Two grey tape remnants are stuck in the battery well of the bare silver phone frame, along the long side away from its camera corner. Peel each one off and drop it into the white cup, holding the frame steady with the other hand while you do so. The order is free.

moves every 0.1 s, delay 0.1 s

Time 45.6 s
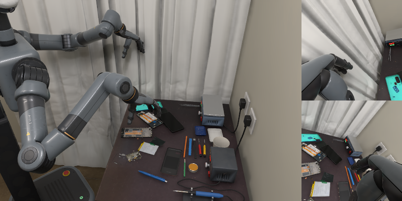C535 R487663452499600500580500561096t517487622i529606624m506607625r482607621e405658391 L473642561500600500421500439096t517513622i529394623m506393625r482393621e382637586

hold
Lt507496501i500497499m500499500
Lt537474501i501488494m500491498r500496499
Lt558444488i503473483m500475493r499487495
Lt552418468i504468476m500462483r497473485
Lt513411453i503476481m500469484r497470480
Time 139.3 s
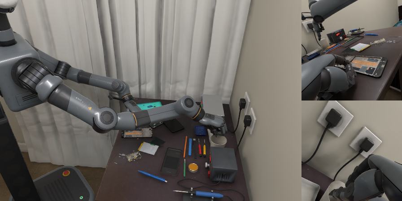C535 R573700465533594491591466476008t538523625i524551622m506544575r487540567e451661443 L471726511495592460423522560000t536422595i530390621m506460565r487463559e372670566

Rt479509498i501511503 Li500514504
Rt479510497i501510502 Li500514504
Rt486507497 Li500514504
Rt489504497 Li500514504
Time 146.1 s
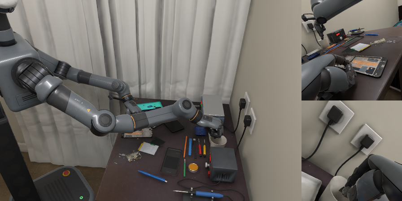C535 R571702464533594491591466476000t523536623i524548623m506545564r486543557e450662440 L471726511495592460423522560000t536422595i530390621m506460565r487463559e372670566

Rt505505498i500495497 Li500514504
Rt501500500i500499500 Li500514504
Rt499498500i500502500 Li500514504
Rt498498500i500502500 Li500514504
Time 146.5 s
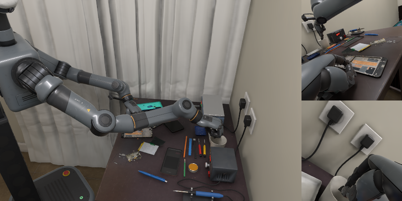C535 R571702464533594491591466476000t524535623i524549624m506545564r486543557e450662440 L471726511495592460423522560000t536422595i530390621m506460565r487463559e372670566

Rt499497500i500503500 Li500514504
Rt500497500i500503500 Li500514504
Rt498491500i501512501m500499503r500499503 Li500514504
Rt496488500i501514501m500499507r500499505 Li500514504
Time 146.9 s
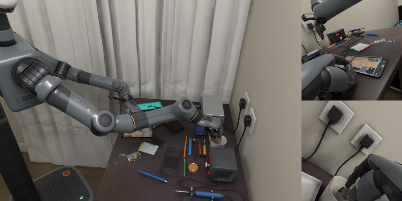C535 R571702464533594491591466476002t522531623i524554623m506545564r486543557e450662440 L471726511495592460423522560000t536422595i530390621m506460565r487463559e372670566

Rt494487500i501512501m500498507r500499505 Li500514504
Rt494490500i501507501m500500506r500499505 Li500514504
Rt495494500m500500504r500499504 Li500514504
Rm500501503r500499504 Li500514504
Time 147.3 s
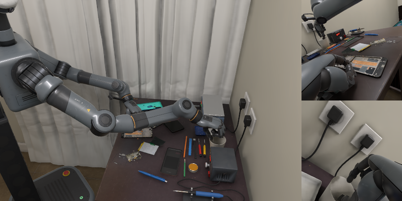C535 R571702464533594491591466476021t516518623i525566625m506544572r487541564e450662440 L471726511495592460423522560000t536422595i530390621m506460565r487463559e372670566

R503501501t498500500m500500502 Li500514504
R506500503t499501500 Li500514504
R507500504t500503501m500500501 Li500514504
R504501503t501503501 Li500514504
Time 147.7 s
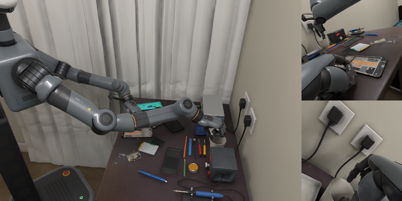C535 R573702465533594491591466476021t514518623i525567625m506544574r487541566e451661442 L471726511495592460423522560000t536422595i530390621m506460565r487463559e372670566

Rt502503501 Li500514504
Rt502503500 Li500514504
Rt502503500 Li500514504
Li500514504
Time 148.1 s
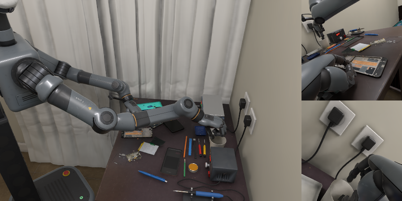C535 R573702465533594491591466476017t516522624i525567625m506544575r487541566e451661443 L471726511495592460423522560000t536422595i530390621m506460565r487463559e372670566

Li500514504
Rt501501499 Li500514504
Li500515504
Li500515504
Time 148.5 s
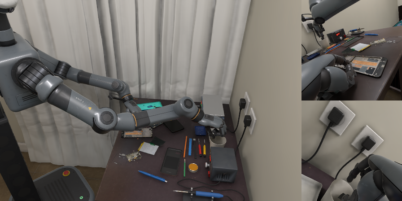C535 R573702465533594491591466476015t517523623i525567625m506544575r487541566e451661443 L471726511495592460423522560000t536422595i530390621m506460565r487463559e372670566

Li500514504
Rt500499500 Li500514504
R502501502i500494500 Li500514504
R501500504i499492500 Li500514504
R501500505t500501500i500499499m500500499r500500499 Li500514504
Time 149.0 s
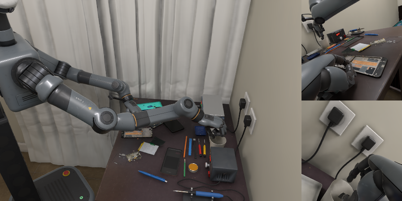C535 R573701466533594491591466476015t517523623i525564625m506544575r487541566e451661443 L471726511495592460423522560000t536422595i530390621m506460565r487463559e372670566

Rt500504500i500500499m500500498 Li500514504
Ri500501499r500500498 Li500514504
Ri500499500m500500498 Li500514504
Li500514504
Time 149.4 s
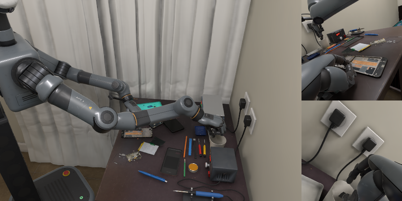C535 R573701467533594491591466476011t517526623i525562624m506544573r487541565e451661443 L471726511495592460423522560000t536422595i530390621m506460565r487463559e372670566

Li500514504
Li500514504
Li500514504
Li500514504
Li500514504
Li500514504
Li500514504
Li500514504
Li500514504
Li500514504
Li500514504
Li500514504
Li500514504
Li500514504
Li500514504
Li500514504
Li500514504
Li500514504
Li500514504
Li500514504
Li500514504
Li500514504
Li500514504
Li500514504
Li500514504
Li500514504
Li500514505
Li500514505
Li500515504
Li500515504
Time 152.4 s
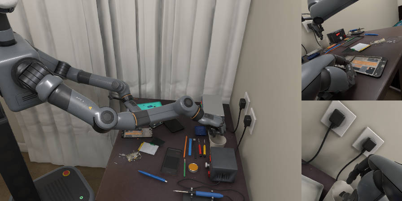C535 R573701467533594491591466476010t517526623i525562624m506544572r487541564e451661443 L471726512495592460423522560000t536422595i530390621m506460565r487463559e372670566

Li500515504
Li500514504
Li500514504
Li500514504
Li500514504
Li500514504
Li500514503
Li500514503
Li500514503
Li500514504
Li500515504
Li500515504
Li499516505
Li499516505
Li499516505
Li500515505
Li500515504
Li500515504
Li500515504
Li500515504
Li500515504
Li500515504
Li500515504
Li500515504
Li500515504
Li500515504
Li500515504
Li500515504
Li500515504
Li500515504
Li500515504
Li500514504
Li500514504
Li500514504
Li500514504
Li500514504
Li500514504
Li500514504
Li500514504
Li500514504
Li500514504
Li500514504
Li500514504
Li500514504
Li500514504
Li500514504
Li500514504
Li500514504
Li500514504
Li500514504
Li500514504
Rt500503500i500498500r500500499 Li500514504
Rm500500498r500500498 Li500514504
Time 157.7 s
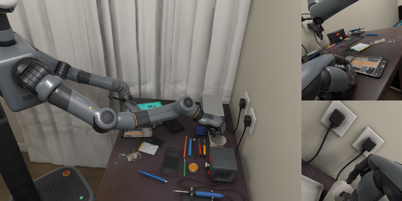C535 R573701467533594491591466476010t517527623i525561624m506544572r487541564e451661443 L471726511495592460423522560000t536422595i530390621m506460565r487463559e372670566

Li500514504
Rt500502500i500498500m500500498r500500498 Li500514504
Rt500502500i500498500m500500498 Li500514504
Li500514504
Rt500502500i500498500 Li500514504
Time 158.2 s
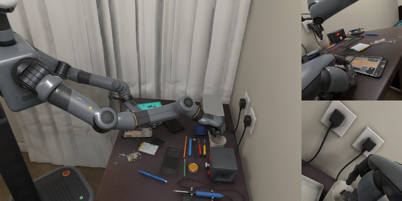C535 R573701467533594491591466476004t517530623i525558624m506544569r487541562e451661443 L471726511495592460423522560000t536422595i530390621m506460565r487463559e372670566

Rt500502500i500498500 Li500514504
Rt500502500 Li500514504
Rt500502499i500498499 Li500514504
Rt500502499i500498499 Li500514504
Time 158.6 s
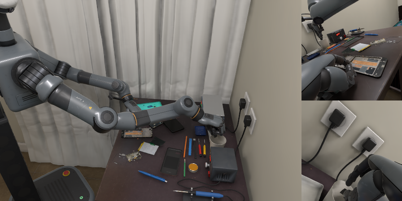C535 R573701467533594491591466476001t518533623i524556624m506544569r487541562e451661443 L471726511495592460423522560000t536422595i530390621m506460565r487463559e372670566

Rt500502500 Li500514504
Ri500499500 Li500514504
Li500514504
Li500514504
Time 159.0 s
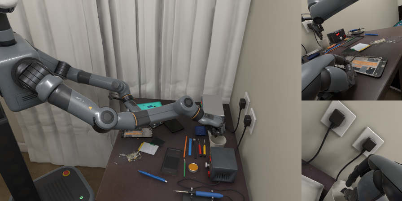C535 R573701467533594491591466476000t518535623i524554624m506544569r487541562e451661443 L471726511495592460423522560000t536422595i530390621m506460565r487463559e372670566

Ri500499500 Li500514504
Li500514504
Rt500501500i500499500 Li500514504
Li500514504
Ri500499500 Li500514504
Li500514504
Rt499501500i500499500 Li500514504
Li500514504
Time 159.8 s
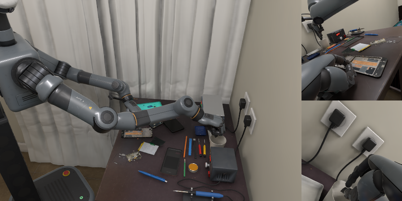C535 R573701467533594491591466476000t518536623i524553624m506544569r487541562e451661443 L471726511495592460423522560000t536422595i530390621m506460565r487463559e372670566

Ri500499500 Li500514503
Rt500501500 Li500514503
Ri500499500 Li500514504
Rt500501500i500499500 Li500515504
